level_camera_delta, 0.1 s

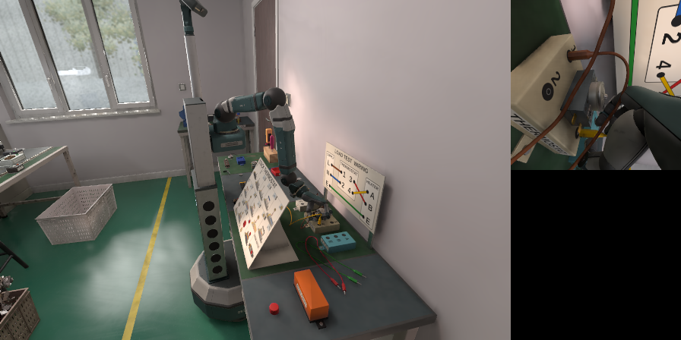R 257 637 866, 4 73 -68, 99 -14 -8, 12, tips 17 28 108, 17 66 107, 6 43 72. Base. Camera 1491, -2 40 92, 100 4 0

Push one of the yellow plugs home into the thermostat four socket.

R500500500500500500501t500499499i500501500m501501503 B500500500
